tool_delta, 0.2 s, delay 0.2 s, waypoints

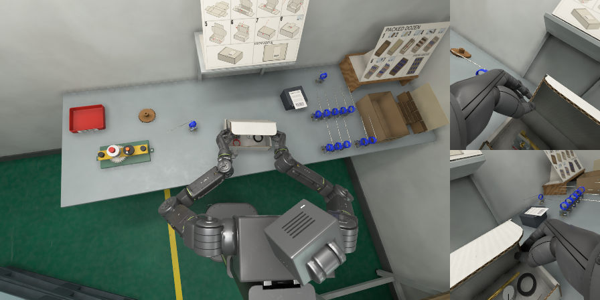R 328 975 396, -54 53 65, 78 3 63, 3, tips 16 31 105, 13 50 107, 3 44 105, -10 45 101, -23 40 92. L 117 976 392, 56 31 76, 80 4 -60, 5, tips 16 -31 104, 19 -51 107, 2 -46 107, -10 -44 101, -24 -40 92. Base. Camera 1133, 9 95 29, 100 -9 0

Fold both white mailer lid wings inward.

R454496503515499492497t492516493i504482493m500497499r499501500l500500500 L456510494484498504495t499483493i498515495m502509496r500499500l500500500 B500500499
